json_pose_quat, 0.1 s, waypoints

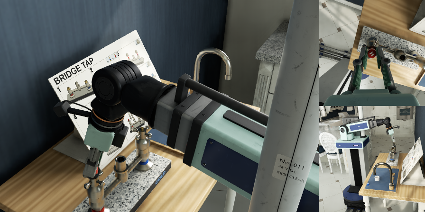R 59 557 191, -11 29 -95, 94 34 0, 20. Camera -357 144 724, 72 42 -55, 51 -86 0
{"arm": {"position": [0.059, 0.557, 0.191], "rotation": [0.130, -0.566, -0.809, -0.090], "gripper": 0.020}}

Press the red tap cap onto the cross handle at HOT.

{"arm": {"position": [0.059, 0.560, 0.186], "rotation": [0.127, -0.564, -0.811, -0.089], "gripper": 0.000}}
